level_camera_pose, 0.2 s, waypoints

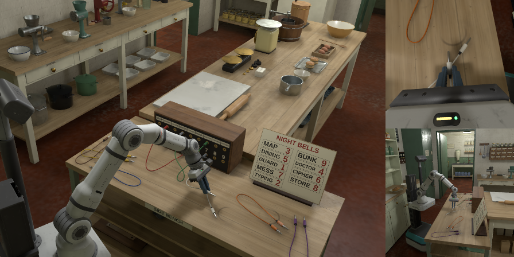R 133 1236 1408, 40 87 -28, -56 -1 -83, 13. Base. Camera 1297, 3 54 84, 100 -6 0
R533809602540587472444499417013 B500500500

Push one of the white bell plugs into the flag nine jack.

R535807607547587484468500405000
